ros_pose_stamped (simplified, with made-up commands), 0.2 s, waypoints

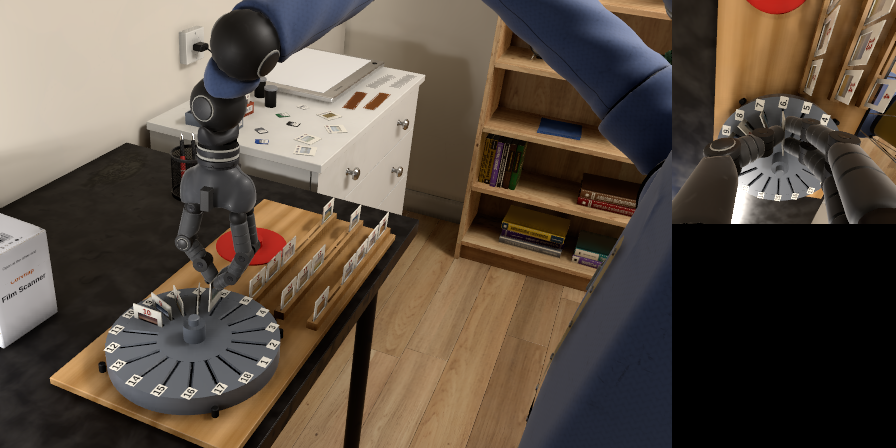R 666 101 102, -4 8 -100, -94 -34 2, 0, tips 0 -11 175, 15 9 178, -15 9 177. Camera 64 755 700, 45 -74 -50, -83 -55 7
pose: {position: {x: 0.6657, y: 0.1009, z: 0.1019}, orientation: {x: -0.818, y: 0.574, z: 0.041, w: 0.019}}
gripper: {position: 0.0000}
thumb: {thumb_x: 0.0000, thumb_y: -0.0106, thumb_z: 0.1755}
index: {index_x: 0.0152, index_y: 0.0088, index_z: 0.1776}
middle: {middle_x: -0.0152, middle_y: 0.0094, middle_z: 0.1771}

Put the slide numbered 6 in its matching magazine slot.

pose: {position: {x: 0.6655, y: 0.1009, z: 0.1009}, orientation: {x: -0.818, y: 0.574, z: 0.041, w: 0.019}}
thumb: {thumb_x: 0.0000, thumb_y: -0.0009, thumb_z: 0.1711}
index: {index_x: 0.0152, index_y: 0.0014, index_z: 0.1747}
middle: {middle_x: -0.0152, middle_y: 0.0028, middle_z: 0.1745}
